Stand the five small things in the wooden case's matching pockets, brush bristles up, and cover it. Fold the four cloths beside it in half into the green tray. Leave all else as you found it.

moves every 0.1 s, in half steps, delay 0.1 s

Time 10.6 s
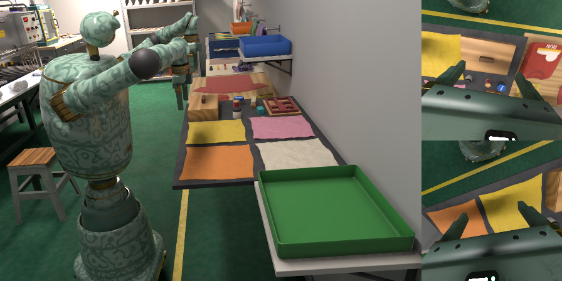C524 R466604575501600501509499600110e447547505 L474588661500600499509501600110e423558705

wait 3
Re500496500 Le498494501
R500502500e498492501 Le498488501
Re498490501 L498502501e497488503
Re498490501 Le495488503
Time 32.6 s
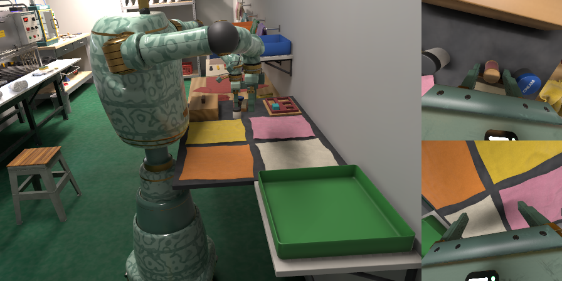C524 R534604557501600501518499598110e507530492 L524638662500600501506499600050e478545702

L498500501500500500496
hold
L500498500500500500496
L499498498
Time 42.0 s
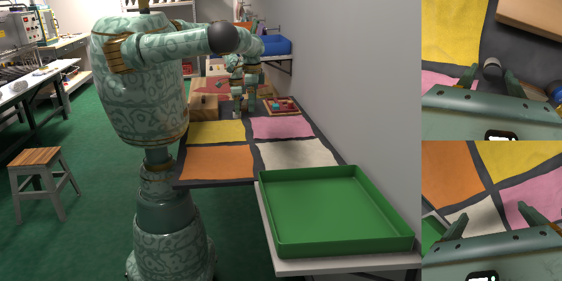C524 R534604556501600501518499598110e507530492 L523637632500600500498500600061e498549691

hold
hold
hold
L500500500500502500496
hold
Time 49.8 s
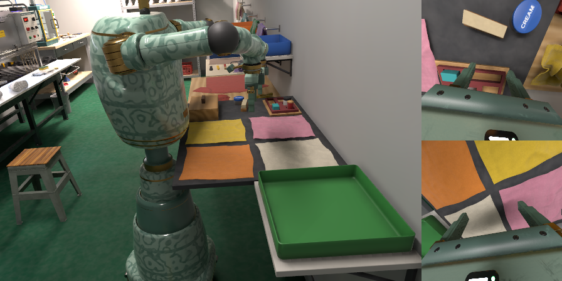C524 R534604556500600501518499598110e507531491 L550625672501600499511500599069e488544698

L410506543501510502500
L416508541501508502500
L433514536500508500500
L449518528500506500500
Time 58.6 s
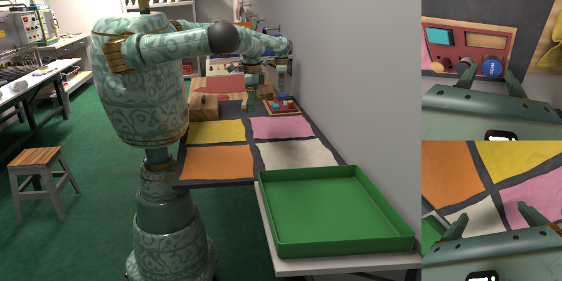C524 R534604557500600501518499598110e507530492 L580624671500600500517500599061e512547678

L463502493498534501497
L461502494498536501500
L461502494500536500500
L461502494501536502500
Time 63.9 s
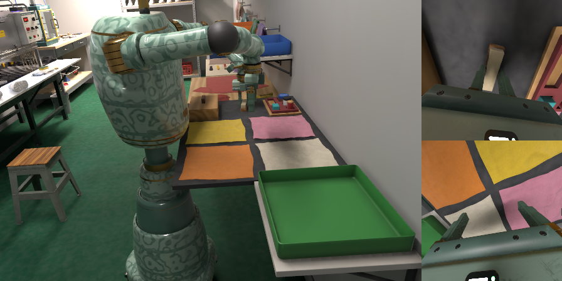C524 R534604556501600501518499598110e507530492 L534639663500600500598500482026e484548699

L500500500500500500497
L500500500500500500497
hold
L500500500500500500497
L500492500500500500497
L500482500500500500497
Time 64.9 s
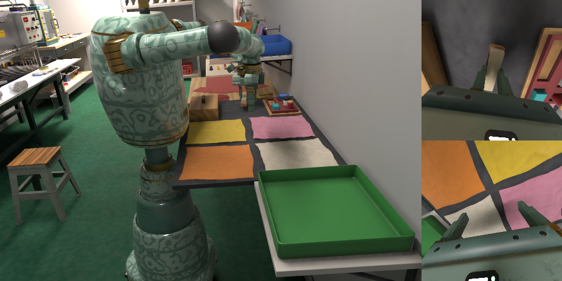C524 R534604557501600501518499598110e507530492 L536630663500600500599500483023e482545700

L554480502500492500497
L568492505500490500497
L574498505500488500497
L572498508502488499497
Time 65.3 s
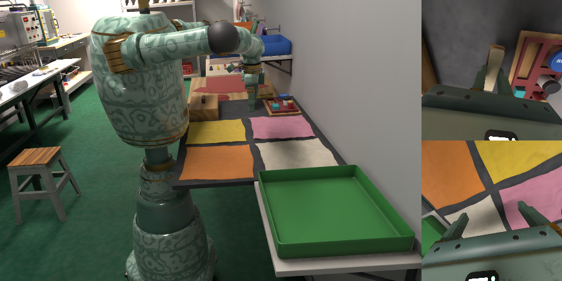C524 R534604557501600500518499598110e507530492 L550628664499600500600501491023e491547696

L572498508501488498497
L574498505499488498497
L563502504500490500497
L550510503502492499497
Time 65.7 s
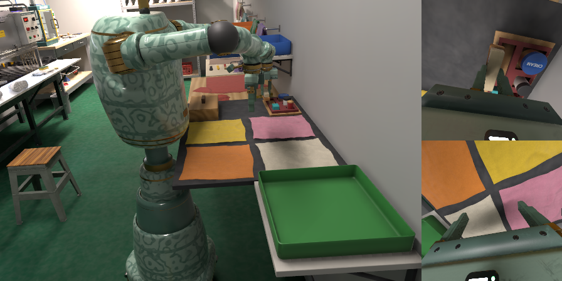C524 R534604557501600500518499598110e507530492 L565628666499600499600501499023e502550688

L532512502501496498497
L513510503501498498497e513500488
L502508501
hold
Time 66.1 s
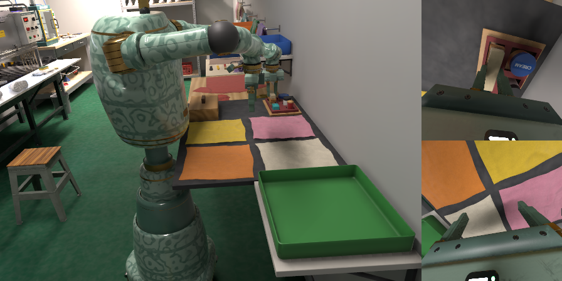C524 R534604557501600501518499598110e507530492 L570630666500600500600500502023e505551685

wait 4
L498498501
hold
hold
L498502501
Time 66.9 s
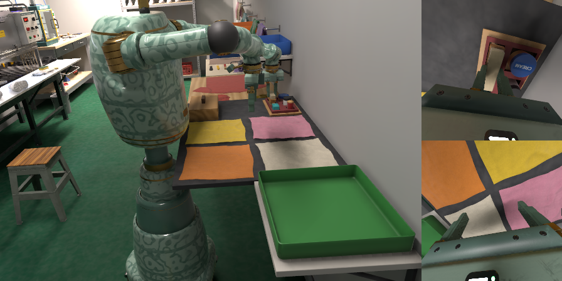C524 R534604557501600501518499598110e507530492 L570630666500600500600500502023e505551685

L499506502
L501510502500500500497
L500514500500500500497
L498516501
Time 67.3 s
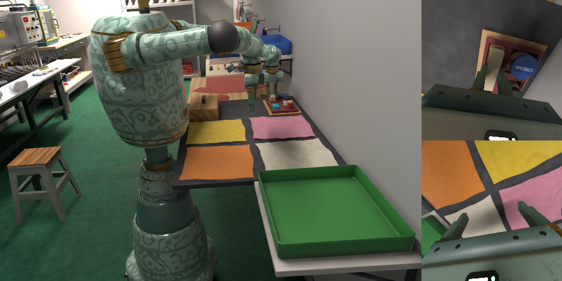C524 R534604557501600501518499598110e507530492 L570633667500600500600500502024e506552684

L498516501
L498516501
L499514502
hold
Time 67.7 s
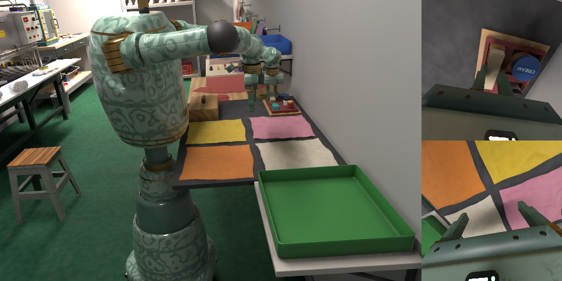C524 R534603556501600501518499598110e507530492 L570634666500600500600500502024e506552684

L499514502
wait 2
L499504502
L499498502
L498496501
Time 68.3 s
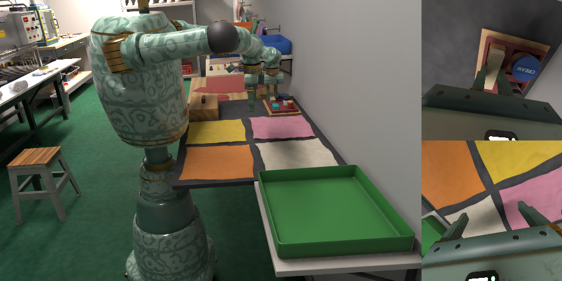C524 R534604556500600501518499598110e507530492 L570634667500600500600500502024e506552684

L499496496
hold
hold
hold
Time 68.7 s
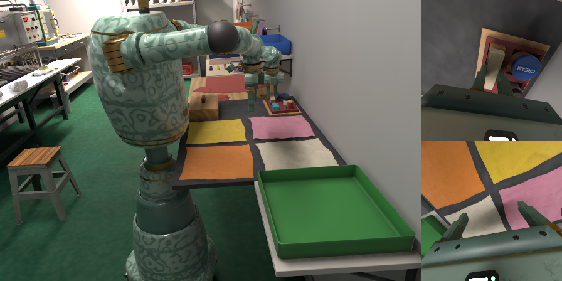C524 R534604556501600501518499598110e507530492 L570634666500600500600500502024e506552684

L499498498
L499498496
L499498496
L499498496
L499500498498500501500
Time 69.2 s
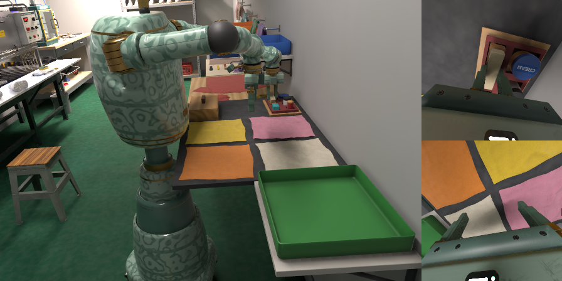C524 R534604556501600501518499598110e507530492 L570634666500600500600500502024e506552684

L499502498496500499500
L500504500494500500500
L498504501494500500500
L498504501494500500500
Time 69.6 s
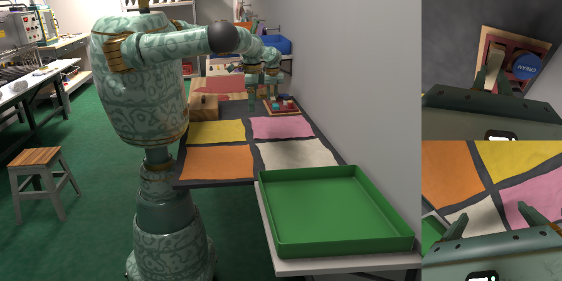C524 R534604557501600501518499598110e507530492 L570634665500600497600500502023e505553684

L499504502494500500500
L501504502494500500500
hold
L500502500498500501500
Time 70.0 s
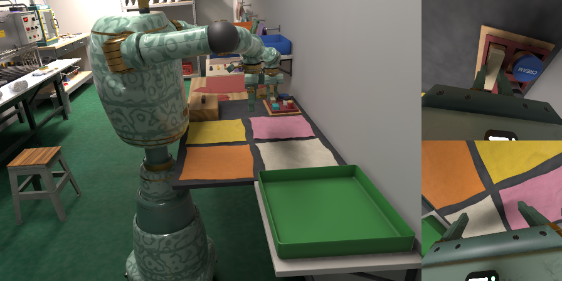C524 R534604556501600501518499598110e507530492 L570635666500600492600500502024e505554684

hold
L498500501
hold
L498500501500500500510
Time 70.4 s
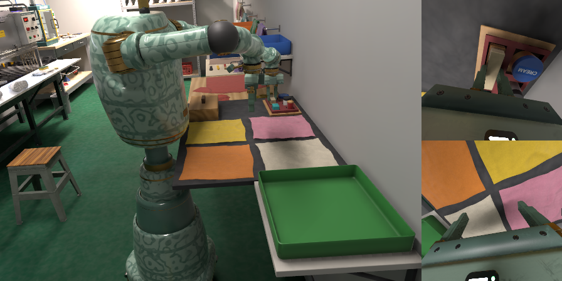C524 R534604556501600501518499598110e507530492 L570635666500600491600500502023e505554684

hold
hold
hold
L499490498
L499478498
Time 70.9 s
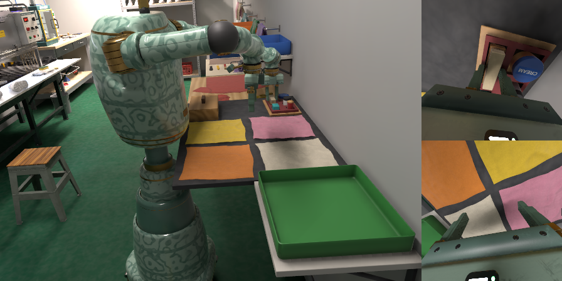C524 R534604557501600501518499598110e507530492 L570635666500600491600500502033e505553685

L498462501
L498450499
L492450492502502499500
L480454480502504499503
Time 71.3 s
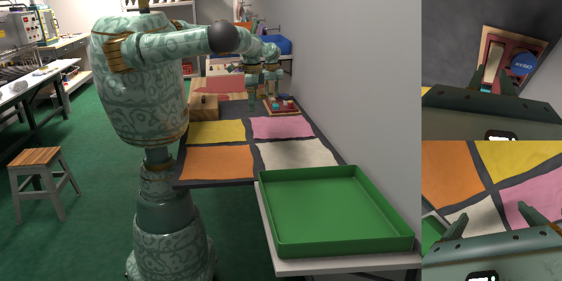C524 R534604557501600501518499598110e507530492 L570627665501600491600500502033e503550687

L463468462502506501500
L449482447502506501500
L442488437502508501500
L437490434502510501500
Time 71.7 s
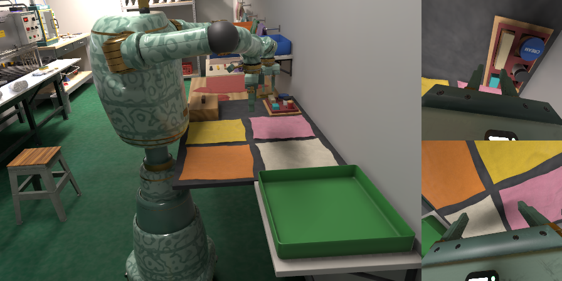C524 R534604557500600501518499598110e507530492 L561621656500600494600499497036e499547691

L437492434502510501500
L437494434502508501504e499492502
L436494432504510501500e507494496
L436492432504510499500e511496493
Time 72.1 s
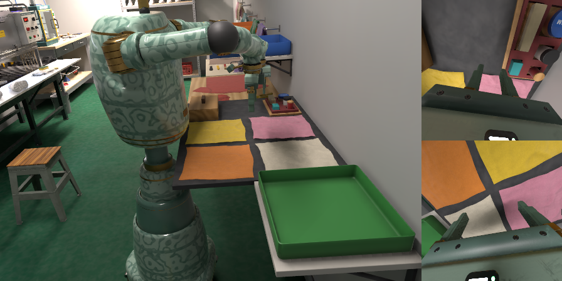C524 R534604557500600500518499598110e507530492 L548619641500600496600500490040e498546691

L436492432502510501500
L437492434502510501504
L438492438502508501500
L443492443502508501500
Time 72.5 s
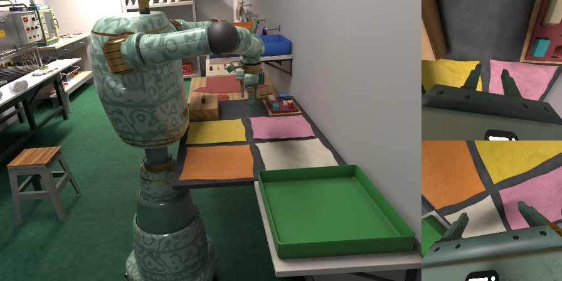C524 R534604557500600501518499598110e507530492 L534617626500600499598500482044e502546688

L459494455
L473496470500504500500
L486498487
hold
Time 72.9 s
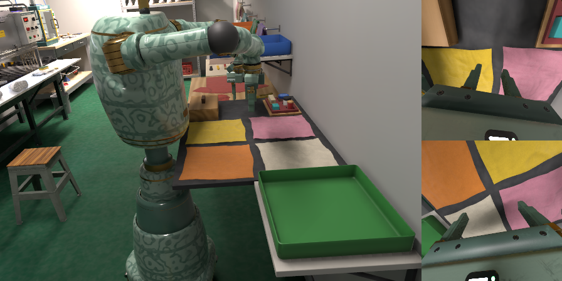C524 R534604556501600501518499598110e507530492 L526616617501600500598500479044e506546685

L498500501
hold
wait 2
R499500498
R501500496 B499501501
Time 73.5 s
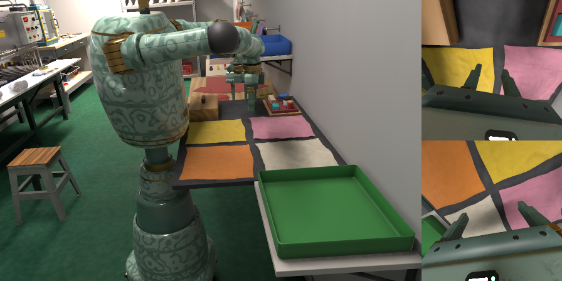C524 R534604556501600501518499598110e507530491 L526616617500600500598500479044e506546685

R504498493 B497501502
R506498490500502500500 B496502504
R505498486 B495503505
R508500483500502500500 B494504505
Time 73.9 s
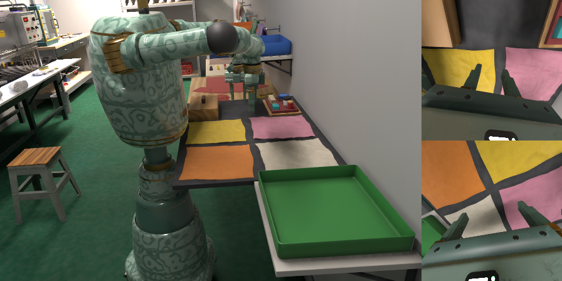C524 R534604556500600501518499598110e506530492 L524616620500600500598500480044e503546687

R511500480500504500500 B492504506
R512498476 B491505508
R514498474500504500500 B490505509
R516498473 B489506509
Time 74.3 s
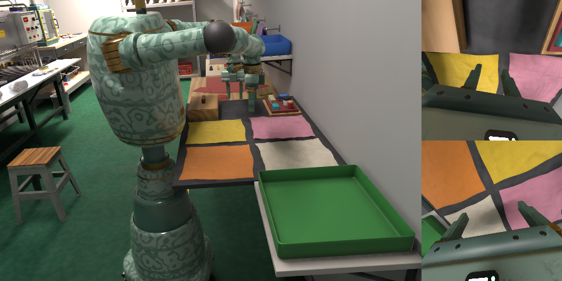C524 R534604556500600501518499598110e503530493 L519616624500600500598500482044e497546691

R517500469500504500500 B488506510
R518500466 B488507510
R520498466499504498500 B487507511
R521498463499506498500 B487507512
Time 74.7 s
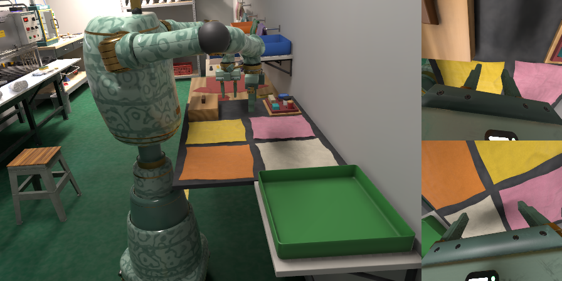C524 R534604556501600501518499598110e500530495 L513616631500600500599500485044e489546697

R519500464500506500500 B486507512
R521500461500504500500 B486508512
R521500461500504500500 B486508512
R519498464500504500500 B486508512
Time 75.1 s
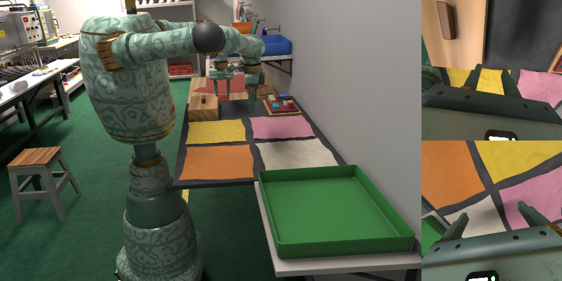C524 R534604556501600501518499598110e496530497 L505616639500600500599500489044e478546703

R519498464498506501500 B486507512
R521498461 B486507512
R521500461500504500500 B486507512
R520500466500506500500 B487507511
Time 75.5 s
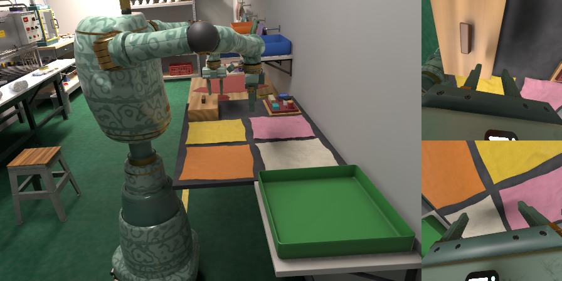C524 R534604556500600501518499598110e492530500 L497616645500600500600500493044e468546709

R517500469 B487507511
R517500469500504500500 B488507510
R515498471500504500500 B489506509
R516498473500504500500 B490505509
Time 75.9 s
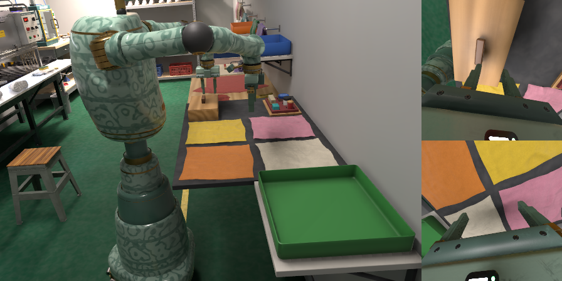C524 R534604557500600501518499598110e488531503 L489616651500600500600500496044e458546714

R514500476 B491505508
R511500478499502498500 B492504507
R510500483499502498500 B493504506
R509498485500502500500 B495503505
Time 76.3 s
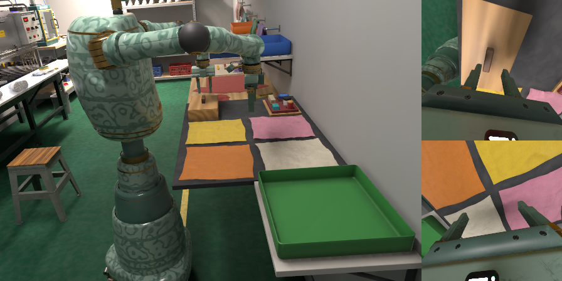C524 R534604557501600501517499599110e486531505 L484616655500600500600500498044e452546717

R505500488 B496502503
R504500491500502500500 B497501502
hold
hold
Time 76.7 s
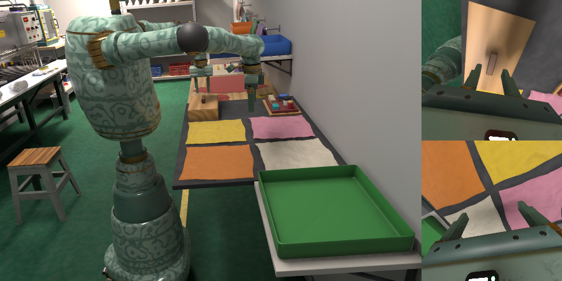C524 R534604557500600501518499598110e485531506 L483616656500600500600500499044e450546718

R502500499
hold
hold
R498498501
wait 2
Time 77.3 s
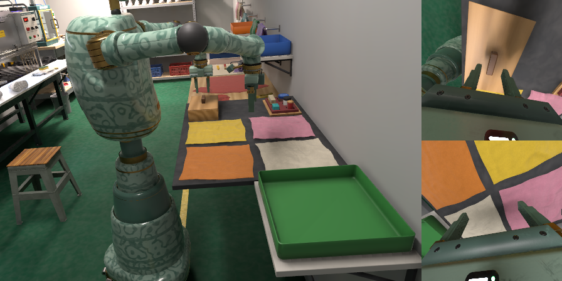C524 R534604557500600501518499598110e485531506 L483616656500600500600500499044e450546718

L500506500
L498512501
L498522499
L499532498
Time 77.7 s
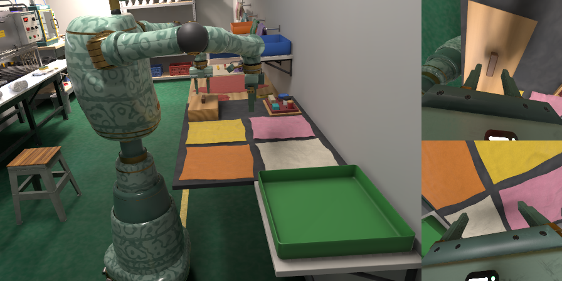C524 R534604557501600501518499598110e485531506 L483619656500600500600500499044e450547718

L498536501
L498534501
L498526499
L500516500
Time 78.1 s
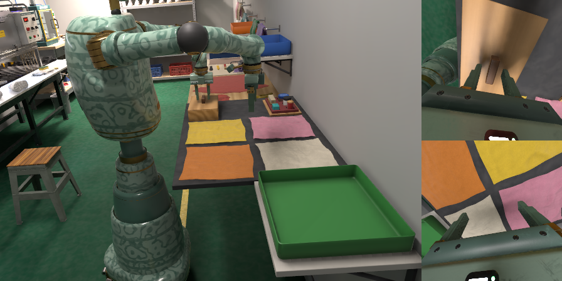C524 R534604557501600501518499598110e485531506 L482627656500600500600500499044e451551717

L500506500
hold
hold
L498500501500500500460
L498500501500500500460
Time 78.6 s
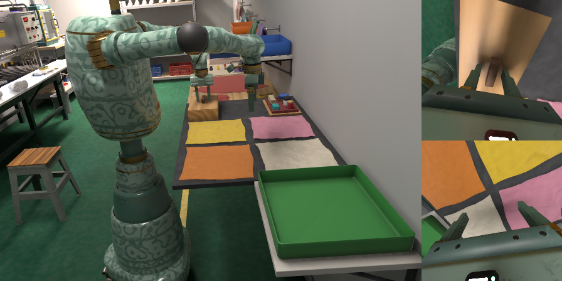C524 R534604557501600501518499598110e485531506 L482627656500600500600500499044e451552717

L500500500500500500460
hold
hold
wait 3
L500492500
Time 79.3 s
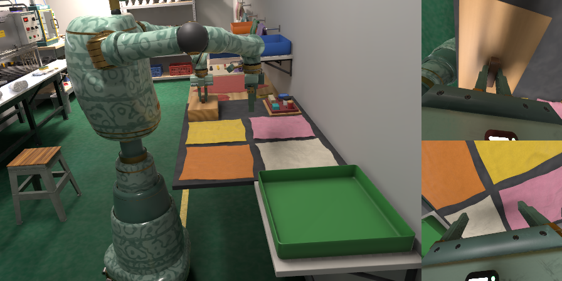C524 R534604557501600501518499598110e485531506 L482628656500600500600500499018e451552717

L500482500
L500468500
L499458498
L506452498
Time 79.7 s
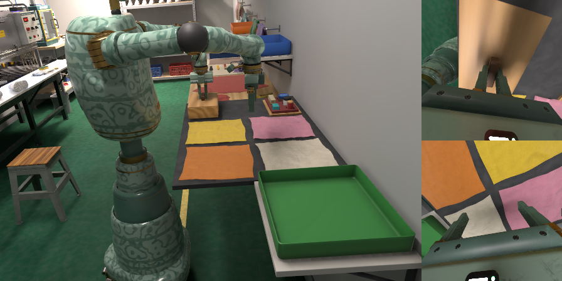C524 R534604557500600501518499598110e485531506 L483622656500600500600500499018e450549718

L516450498
L526452495500498500500
L533456493500496500500
L535458493
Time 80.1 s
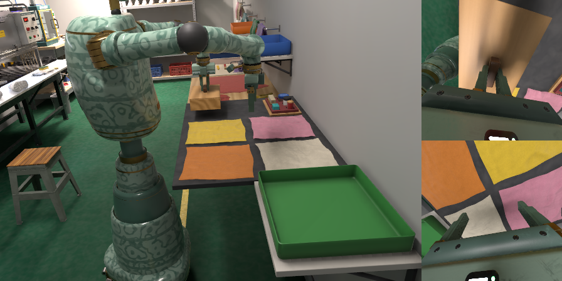C524 R534604557501600501518499598110e485531506 L488611656500600500600500500018e453544717

L534460495500498500500
L526468495
L516480498
L506490498
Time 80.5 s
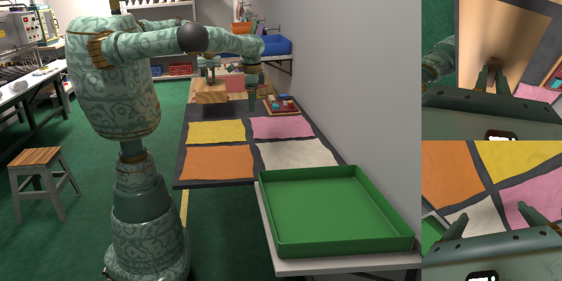C524 R534604557500600501518499598110e485531506 L494605655500600500600500501018e456541715

L502496499500498500500
hold
hold
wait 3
R494500500 B502500500
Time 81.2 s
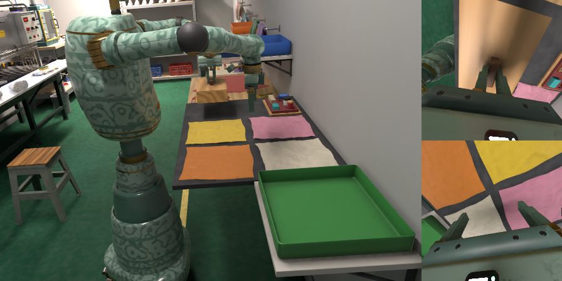C524 R534604557500600501518499598110e485531506 L494605655500600500600500502018e456541715

R490500501 B504500500
R490498501 B505500500
R485498500 B507500500
R481500499 B509500500
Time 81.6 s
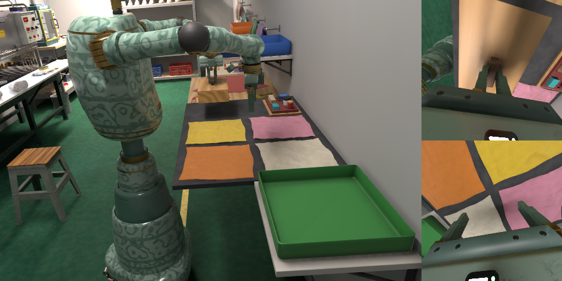C524 R534603557501600501518499598110e487530504 L496605655500600500600500502018e458541715

R479500499 B510499500
R477500500 B511499500
R473500499 B513500500
R471500499 B514500500
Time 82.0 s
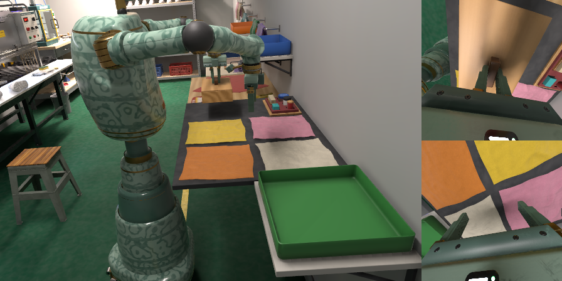C524 R534604556501600501518499598110e490530501 L501605654500600500600500502018e463541714

R471498501 B514500500
R469498502 B515500499
R467498500 B516499499
R469500500 B516499500
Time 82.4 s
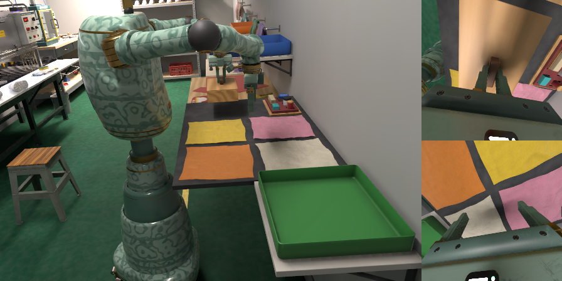C524 R534603557501600501518499598110e495529498 L508605654500600500600500502018e470541714

R469500500 B516500500
R467498500 B516500500
R467498500 B515500500
R469500500 B514499500
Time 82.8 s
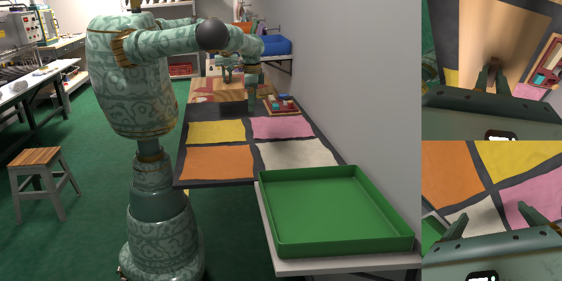C524 R534604557501600501518499598110e501528495 L515605655500600500600500502018e477541714

R471500499 B514499500
R473498499 B513500500
R475498500 B512500500
R478498502 B510500500
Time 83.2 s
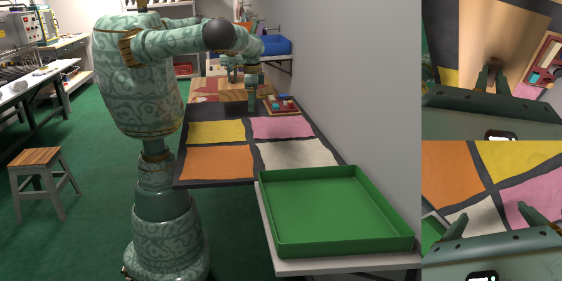C524 R534604557501600501518499598110e505528493 L521605654500600500600500502018e483541714

R482500501 B508500500
R484500500 B507500500
R487498499 B506499500
R494498500 B504500500
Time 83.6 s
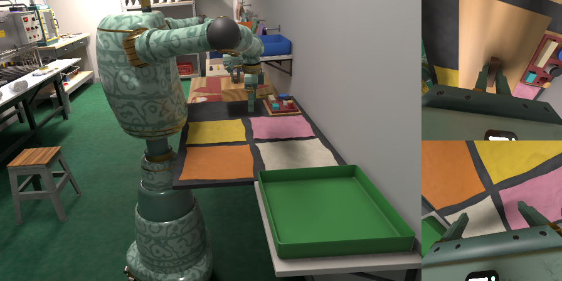C524 R534604557501600501518499598110e508528492 L524605654500600500600500502018e486541714

R496500499
hold
R496498501
hold
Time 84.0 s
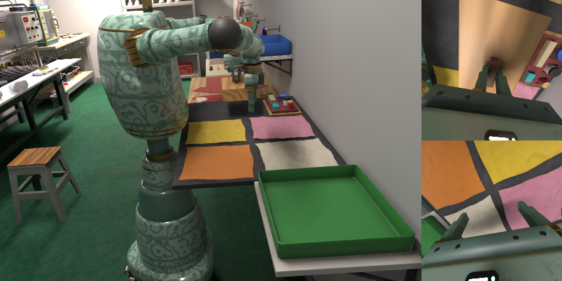C524 R534604557501600501518499598110e508528492 L525605654500600500600500502018e486541714

hold
hold
hold
L510498499
